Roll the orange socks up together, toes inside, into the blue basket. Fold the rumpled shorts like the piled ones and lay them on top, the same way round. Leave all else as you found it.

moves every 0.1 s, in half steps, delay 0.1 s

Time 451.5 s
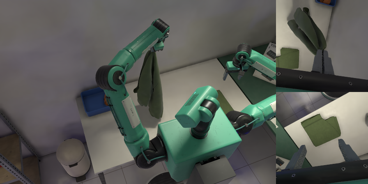C553 R634783488500600500400500494077e711762449 L515741505488594532468466588002e469689410

R497464497e500462500 L499462496e502462506
R497470497e502466499 L499470496e501464507
R499480496e502476499 L497480497e500476506
Le501490504
hold
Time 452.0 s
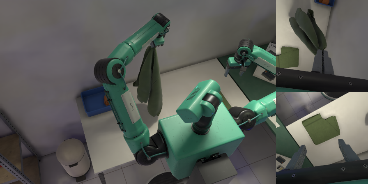C553 R634778488500600500400500494077e711755449 L515735505488594532468466588002e469681410

hold
hold
hold
hold
hold
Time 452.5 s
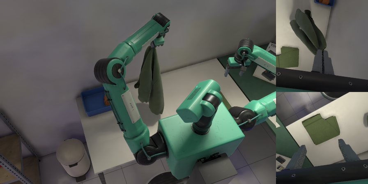C553 R634778488500600500400500494077e711755449 L515735506488594532468466588002e469681410

hold
hold
hold
hold
hold
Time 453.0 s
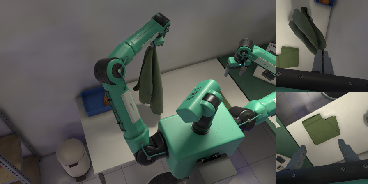C553 R634778488500600500400500494077e711755449 L515735506488594532468466588002e469681410

hold
hold
hold
hold
hold
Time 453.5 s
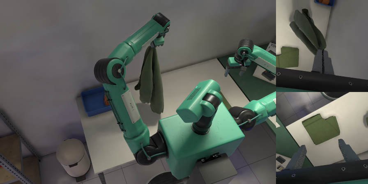C553 R634778488500600500400500494077e711755449 L515735506488594532468466588002e469681410

hold
L498496494
hold
hold
L499496496
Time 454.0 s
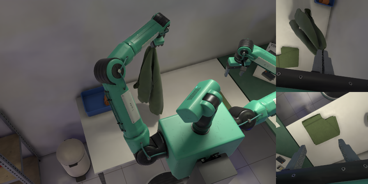C553 R634778488500600500400500494077e711755449 L515735505488594532468466588002e469681410

hold
hold
hold
hold
hold
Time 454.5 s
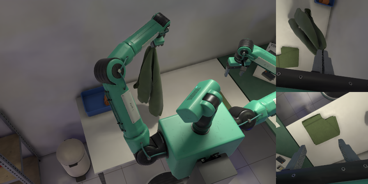C553 R634778488500600500400500494077e711755449 L515735505488594532468466588002e469681410

hold
hold
hold
hold
hold
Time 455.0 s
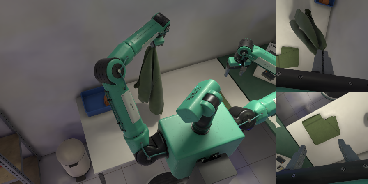C553 R634778488500600500400500494077e711755449 L515735505488594532468466588002e469681410

hold
hold
hold
hold
hold
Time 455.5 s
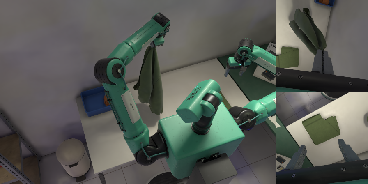C553 R634778488500600500400500494077e711755449 L515735505488594532468466588002e469681410

hold
hold
hold
hold
hold
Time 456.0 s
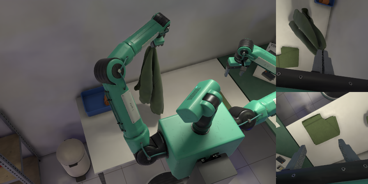C553 R634778488500600500400500494077e711755449 L515735505488594532468466588002e469681410

hold
hold
hold
hold
hold
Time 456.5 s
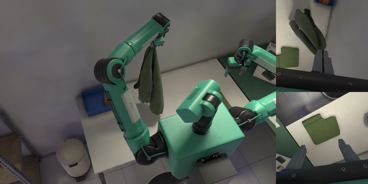C553 R634778488500600500400500494077e711755449 L515735505488594532468466588002e469681410

hold
hold
hold
hold
hold
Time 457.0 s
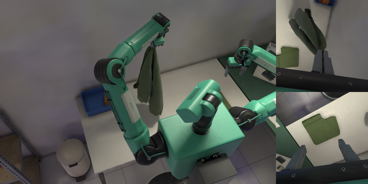C553 R634778488500600500400500494077e711755449 L515735505488594532468466588002e469681410

hold
hold
hold
hold
hold
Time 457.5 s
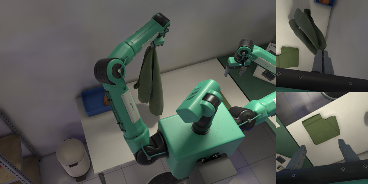C553 R634778488500600500400500494077e711755449 L515735505488594532468466588002e469681410

hold
hold
hold
hold
hold
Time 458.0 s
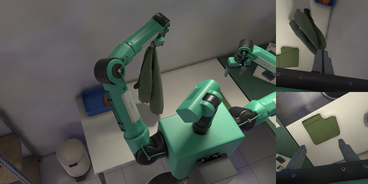C553 R634778488500600500400500494077e711755449 L515735505488594532468466588002e469681410

hold
hold
hold
hold
hold
